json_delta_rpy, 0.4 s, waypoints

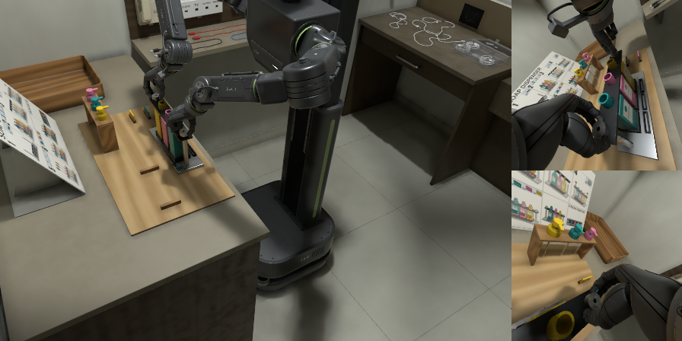R 463 -133 954, 0 0 -100, 48 -87 0, 25, tips 13 20 104, 20 58 105, 6 58 106, -8 34 53, -18 33 48. L 462 91 951, -1 0 -100, -63 77 0, 23, tips 13 -22 104, 21 -57 105, 6 -57 105, -9 -36 47, -19 -35 43. Base. Camera 818 1045 1698, -41 -63 -66, -86 51 4

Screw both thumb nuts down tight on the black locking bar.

{"right": {"position": {"x": -1.4, "y": 1.5, "z": -0.8}, "rotation": {"roll": 0.2, "pitch": 0.2, "yaw": 46.4}, "grip": 0.40, "thumb": {"thumb_x": 0.0, "thumb_y": -3.4, "thumb_z": 0.0}, "index": {"index_x": 0.0, "index_y": 4.5, "index_z": 0.0}, "middle": {"middle_x": 0.0, "middle_y": 4.5, "middle_z": 0.0}, "ring": {"ring_x": 0.0, "ring_y": 0.0, "ring_z": 1.6}, "little": {"little_x": 0.0, "little_y": 0.0, "little_z": 1.0}}, "left": {"position": {"x": 0.9, "y": 1.1, "z": 0.0}, "rotation": {"roll": 0.1, "pitch": -0.2, "yaw": 39.0}, "grip": 0.40, "thumb": {"thumb_x": -0.5, "thumb_y": 4.4, "thumb_z": 0.0}, "index": {"index_x": -0.8, "index_y": -5.1, "index_z": 0.1}, "middle": {"middle_x": 0.0, "middle_y": -4.6, "middle_z": 0.1}, "ring": {"ring_x": 0.0, "ring_y": 0.5, "ring_z": 3.1}, "little": {"little_x": 0.5, "little_y": 1.5, "little_z": 4.1}}, "base": {"forward": 0.0, "left": -0.1, "turn_left": 0.0}}
